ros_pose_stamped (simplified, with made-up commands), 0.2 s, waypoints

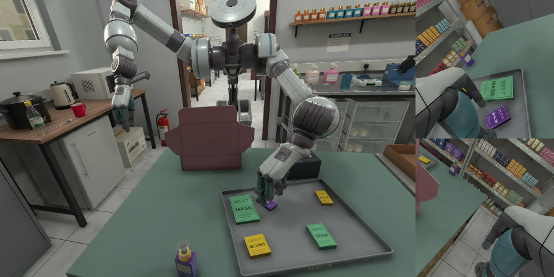R 657 -450 170, 0 0 -100, 100 0 0, 16, tips 21 33 153, 23 83 155, 9 54 93. L 938 104 47, 0 0 -100, -66 75 0, 30, tips 21 -23 153, 22 -93 155, 9 -54 93. Base. Camera 1409 -10 479, -89 -12 -45, -10 99 -7
right_pose: {position: {x: 0.6575, y: -0.4504, z: 0.1699}, orientation: {x: 0.707, y: 0.707, z: 0.000, w: 0.000}}
right_gripper: {position: 0.0157}
right_thumb: {thumb_x: 0.0213, thumb_y: 0.0326, thumb_z: 0.1529}
right_index: {index_x: 0.0227, index_y: 0.0832, index_z: 0.1549}
right_middle: {middle_x: 0.0088, middle_y: 0.0542, middle_z: 0.0929}
left_pose: {position: {x: 0.9378, y: 0.1035, z: 0.0468}, orientation: {x: 0.351, y: -0.936, z: 0.001, w: 0.001}}
left_gripper: {position: 0.0304}
left_thumb: {thumb_x: 0.0215, thumb_y: -0.0228, thumb_z: 0.1531}
left_index: {index_x: 0.0217, index_y: -0.0932, index_z: 0.1547}
left_middle: {middle_x: 0.0087, middle_y: -0.0539, middle_z: 0.0929}
base: {forward: 0.0000, left: 0.0000, turn_left: 0.000}

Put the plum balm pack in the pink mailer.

right_pose: {position: {x: 0.6574, y: -0.4504, z: 0.1700}, orientation: {x: 0.707, y: 0.707, z: 0.000, w: 0.000}}
right_gripper: {position: 0.0155}
right_thumb: {thumb_x: 0.0214, thumb_y: 0.0326, thumb_z: 0.1529}
right_index: {index_x: 0.0223, index_y: 0.0836, index_z: 0.1549}
right_middle: {middle_x: 0.0086, middle_y: 0.0546, middle_z: 0.0927}
left_pose: {position: {x: 0.9372, y: 0.1026, z: 0.0411}, orientation: {x: 0.351, y: -0.936, z: 0.003, w: 0.000}}
left_gripper: {position: 0.0308}
left_thumb: {thumb_x: 0.0216, thumb_y: -0.0220, thumb_z: 0.1532}
left_index: {index_x: 0.0214, index_y: -0.0929, index_z: 0.1547}
left_middle: {middle_x: 0.0087, middle_y: -0.0540, middle_z: 0.0923}
